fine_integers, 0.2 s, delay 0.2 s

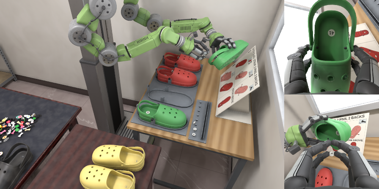R 530 43 312, 82 34 -46, 25 -94 -25, 0, tips 18 -7 146, 18 6 145, -18 14 146, -18 -14 146. L 642 115 284, 62 -72 -31, -29 16 -94, 110, tips 19 62 148, 18 -63 149, -18 -54 147, -18 53 147. Base. Camera 571 -1011 898, -28 70 -66, 94 34 -3
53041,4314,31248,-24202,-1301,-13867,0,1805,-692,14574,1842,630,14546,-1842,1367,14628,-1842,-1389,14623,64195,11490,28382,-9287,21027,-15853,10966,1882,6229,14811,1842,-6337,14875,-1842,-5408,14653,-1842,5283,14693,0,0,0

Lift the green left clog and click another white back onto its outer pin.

57280,7907,29782,-23417,-1484,-13975,0,1803,-513,14494,1842,337,14411,-1842,919,14484,-1842,-922,14430,64220,11462,28374,-9280,21027,-15855,9430,1876,922,14218,1842,1281,13279,-1842,2172,11549,-1842,-1911,11876,-8,2,0
